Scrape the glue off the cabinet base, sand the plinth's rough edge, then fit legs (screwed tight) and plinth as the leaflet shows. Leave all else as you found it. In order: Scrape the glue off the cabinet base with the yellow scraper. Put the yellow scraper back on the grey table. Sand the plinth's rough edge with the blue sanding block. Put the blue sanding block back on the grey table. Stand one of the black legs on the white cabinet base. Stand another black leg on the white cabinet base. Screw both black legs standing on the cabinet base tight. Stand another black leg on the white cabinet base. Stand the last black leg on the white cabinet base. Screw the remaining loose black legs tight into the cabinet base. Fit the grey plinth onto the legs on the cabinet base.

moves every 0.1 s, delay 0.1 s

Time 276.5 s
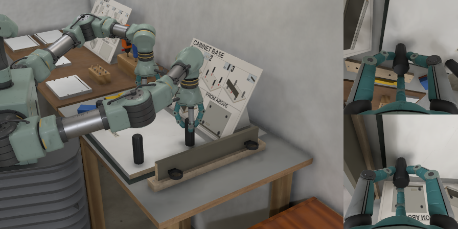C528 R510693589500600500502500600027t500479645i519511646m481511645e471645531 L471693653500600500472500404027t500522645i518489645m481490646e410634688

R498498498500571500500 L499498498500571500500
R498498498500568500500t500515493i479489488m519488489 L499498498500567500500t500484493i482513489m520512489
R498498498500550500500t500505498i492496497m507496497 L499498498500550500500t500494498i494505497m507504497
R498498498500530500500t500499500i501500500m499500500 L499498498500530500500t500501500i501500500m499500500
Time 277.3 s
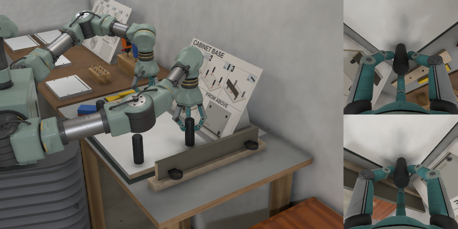C528 R510693589499600500584501554034t500476646i523512646m479513646e472649532 L471693653500600499405500470034t500525646i521487646m478488646e410631687

Rt500495501i504503500m496502501 Lt500504500
R499499499t500496501m497502501 Lt500503500i504499500
R499499499501488500500m498501501 L499499499500488500500i502499501
R499499499501467500500 L499499499500467500500
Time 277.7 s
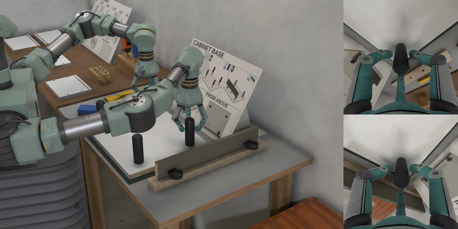C528 R510693589499600500584501554044t500470647i526515646m474515646e472649532 L472693653500600499405500470044t500530646i526485646m474485646e410631687

R499499498500448500500 L499499498500446500500
R499498498500437499500 L499498498500435500500
R499498498500433500500 L499498499500431500500
R499498499501432500500 L499498499500431500500
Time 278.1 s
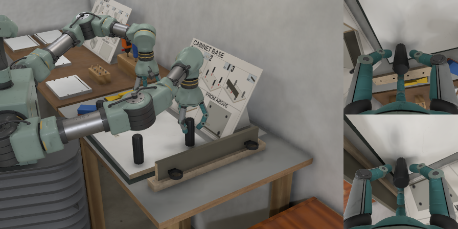C528 R510693589500600500541500591045t500470647i527515646m474515647e471647531 L472693653500600499437500422045t500530646i527485647m473485646e410632688

R499499499500432500500 L499498499500431500500
R498498499500432500500 L499498499500431500500
R498499498500432500500 L499498499500430500500
R498498498500432500500e499497504 L499499499500430500500
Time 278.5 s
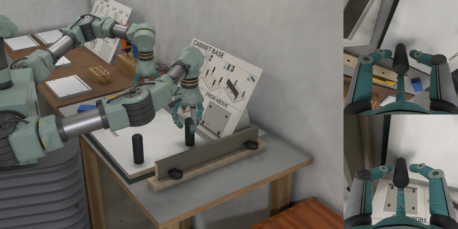C528 R510693589500600500464500593045t500470647i527515646m474515647e471644531 L471693653500600499512499401045t500530646i527485647m473485646e410635688

R499498498501433500500 L499499498500430500500
R499499499500433500500 L499499498500431501500
R499499499500432500500 L499499498500431501500
R498499499500432500500 L499498499500431500500
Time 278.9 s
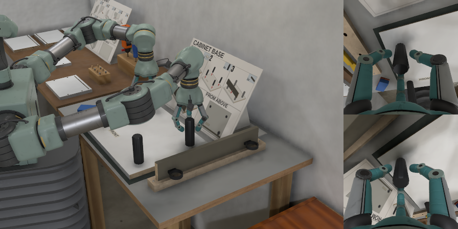C528 R510693589500600500409500541045t500470647i527515646m474515647e471643531 L471693653500600499580499440045t500530646i527485647m473485646e410637689

R498498498500432500500 L499498499500431500500
R498498498500432500500 L499498499500430500500
R499498498501432500500 L499498498500430500500
R499499498501432500500 L499499498500430501500e507514499
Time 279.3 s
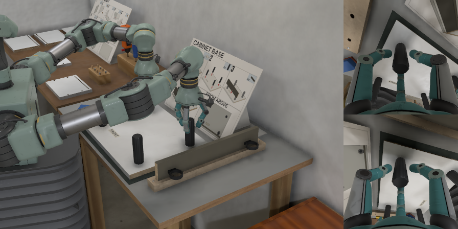C528 R510692589500600499407500464045t500470647i527515646m474515647e470640531 L471693653500600499599500516045t500530646i527485647m473485646e411640690

R499499498501432500500 L499498499500431500500
R499499499500432500500 L500499499500431500500
R499499499500432500500 L500498499500431500500
R498498499500433500500 L499498499500431501500
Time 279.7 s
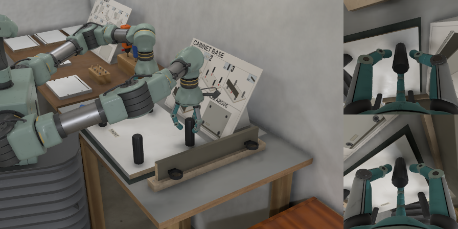C528 R510693589500600500460500408045t500470647i527515646m474515647e470638530 L472693653501600499556500583045t500530646i527485647m473485646e412644690

R498498498500433500500 L499498498500431501500
R499498498500432500500 L499498498500430500500
R499499498500432500500 L499499498500441500500t500493501i493504500m507504501
R499499499501432500500 L499500499500461500500t500489501i489506500m510505501
